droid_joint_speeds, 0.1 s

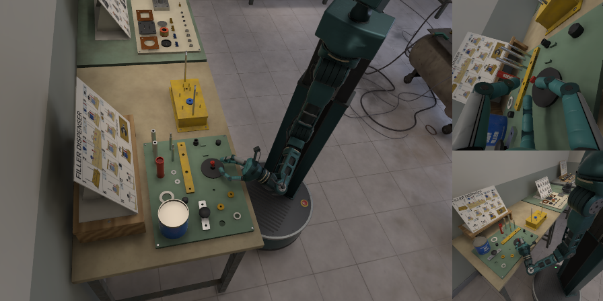R joints -8 -8 80 -118 -96 -72, 346 -207 838, 19 -96 -21, -4 20 -98, 31, tips 0 -24 152, 21 12 152, -21 12 152. Torso joints 642. Base. Camera 1084 73 1974, -56 -22 -80, -51 85 13

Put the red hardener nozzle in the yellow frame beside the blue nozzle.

[0.05, -0.10, 0.52, 0.30, 0.31, -0.38, 0.79, 0.000, 0.000, 0.000, 0.000, 0.000, 0.000, 0.000, 0.000, 0.000, 0.000, 0.000, 0.000, 0.00]
